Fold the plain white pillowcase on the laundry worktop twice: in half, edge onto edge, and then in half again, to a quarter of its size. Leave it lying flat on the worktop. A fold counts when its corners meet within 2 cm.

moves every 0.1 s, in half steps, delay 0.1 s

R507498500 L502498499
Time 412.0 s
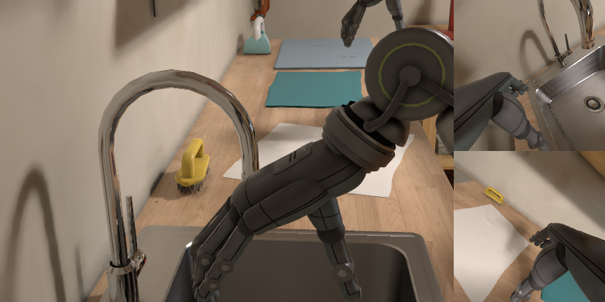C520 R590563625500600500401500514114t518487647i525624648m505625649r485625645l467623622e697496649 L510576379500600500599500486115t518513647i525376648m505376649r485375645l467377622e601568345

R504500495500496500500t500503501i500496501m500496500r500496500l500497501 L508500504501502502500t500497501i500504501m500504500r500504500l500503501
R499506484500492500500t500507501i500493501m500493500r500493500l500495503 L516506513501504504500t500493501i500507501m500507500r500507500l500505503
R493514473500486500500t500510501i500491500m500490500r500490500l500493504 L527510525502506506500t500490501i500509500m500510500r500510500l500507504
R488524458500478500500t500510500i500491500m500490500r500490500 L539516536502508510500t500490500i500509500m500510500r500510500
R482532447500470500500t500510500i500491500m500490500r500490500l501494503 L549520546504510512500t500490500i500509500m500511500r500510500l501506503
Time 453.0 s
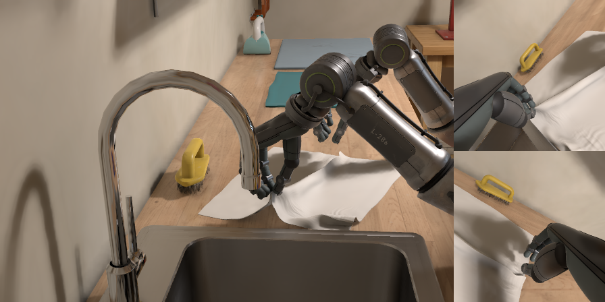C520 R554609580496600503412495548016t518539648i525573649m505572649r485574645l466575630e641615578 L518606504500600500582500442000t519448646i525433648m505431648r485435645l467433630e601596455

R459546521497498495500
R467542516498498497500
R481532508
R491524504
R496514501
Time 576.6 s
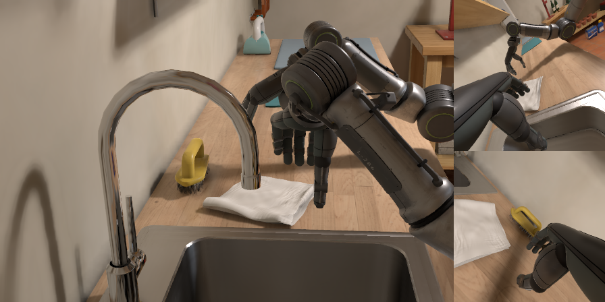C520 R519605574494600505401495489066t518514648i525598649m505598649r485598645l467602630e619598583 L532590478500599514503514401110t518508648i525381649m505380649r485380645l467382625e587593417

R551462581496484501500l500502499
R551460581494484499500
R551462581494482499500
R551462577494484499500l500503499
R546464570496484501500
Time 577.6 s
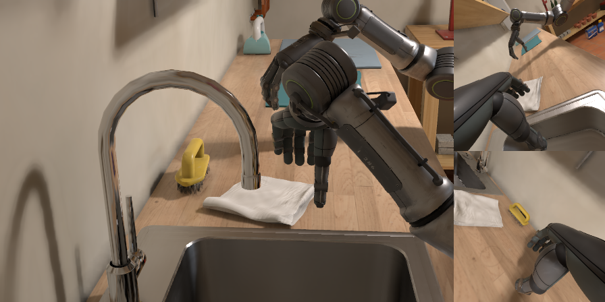C520 R536593601493600498405493470078t518508648i525603649m505603649r485604645l468604631e636584618 L532590478499599514503514401110t518508648i525381649m505380649r485380645l467382625e587593417

hold
hold
hold
hold
hold
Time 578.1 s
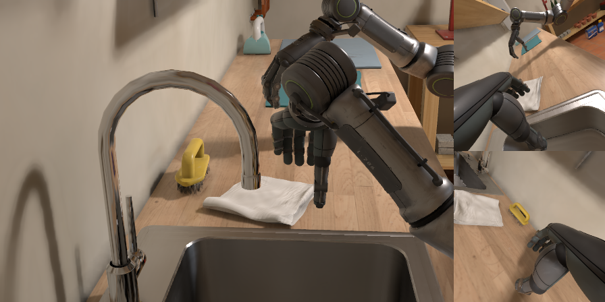C520 R536593602494600498405493469078t518508648i525603649m505603649r485604645l468604631e636583619 L532590478499599514503514401110t518508648i525381649m505380649r485380645l467382625e587593417

R502496496
hold
hold
hold
hold
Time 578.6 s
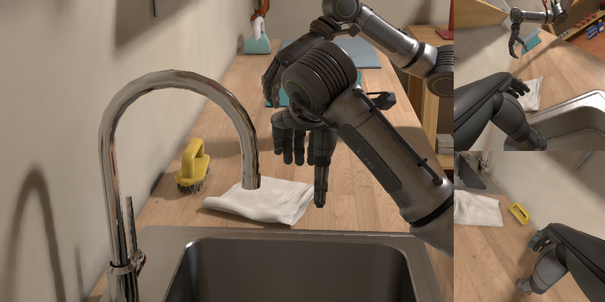C520 R537593602494600498405493470078t518508648i525603649m505603649r485604645l468604631e636583619 L532590478499599514503514401110t518508648i525381649m505380649r485380645l467382625e587593417

done
